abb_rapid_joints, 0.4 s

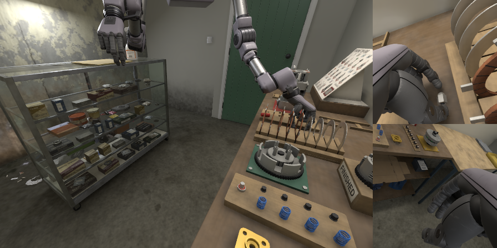R joints -6 14 126 10 -83 8, 431 -315 1087, 0 0 -100, 100 0 0, 24, tips 15 27 124, 22 66 126, 5 66 125, -11 41 66, -27 38 60. L joints 18 6 40 -35 -34 93, 537 397 825, 21 -15 -97, -45 -89 4, 15, tips 15 -26 124, 22 -67 125, 5 -43 74, -11 -40 66, -27 -38 60. Torso joints 662. Base. Camera 1050 -180 1143, -88 14 -46, 15 99 1
T_ROB_R: MoveAbsJ [-5.6,14.1,126.2,10.3,-82.8,8.4], vmax, fine, tool0;
T_ROB_R: g_MoveTo 24.0;
T_ROB_R: Set_thumb [14.7,27.2,124.3];
T_ROB_R: Set_index [22.2,66.3,125.6];
T_ROB_R: Set_middle [5.0,66.2,125.5];
T_ROB_R: Set_ring [-11.3,40.5,65.8];
T_ROB_R: Set_little [-27.1,37.8,59.5];
T_ROB_L: MoveAbsJ [17.9,6.5,39.5,-34.5,-33.8,93.1], vmax, fine, tool0;
T_ROB_L: g_MoveTo 14.6;
T_ROB_L: Set_thumb [15.1,-25.5,124.1];
T_ROB_L: Set_index [22.3,-67.1,125.1];
T_ROB_L: Set_middle [5.0,-43.2,74.5];
T_ROB_L: Set_ring [-11.3,-40.2,66.2];
T_ROB_L: Set_little [-27.0,-37.6,59.8];
Set_torso [662.4];
Set_base [0.0,0.0,0.0];

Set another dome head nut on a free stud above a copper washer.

T_ROB_R: g_MoveTo 24.1;
T_ROB_R: Set_thumb [14.8,26.8,124.6];
T_ROB_R: Set_index [22.3,66.2,125.6];
T_ROB_R: Set_middle [5.0,66.8,124.8];
T_ROB_R: Set_ring [-11.5,40.5,65.8];
T_ROB_R: Set_little [-27.4,37.8,58.7];
T_ROB_L: MoveAbsJ [20.3,6.7,32.4,-39.0,-30.0,98.6], vmax, fine, tool0;
T_ROB_L: g_MoveTo 14.5;
T_ROB_L: Set_thumb [15.3,-25.7,124.1];
T_ROB_L: Set_index [22.2,-66.5,125.4];
T_ROB_L: Set_middle [5.0,-42.7,74.2];
T_ROB_L: Set_ring [-11.3,-39.4,66.1];
T_ROB_L: Set_little [-27.1,-36.8,59.7];
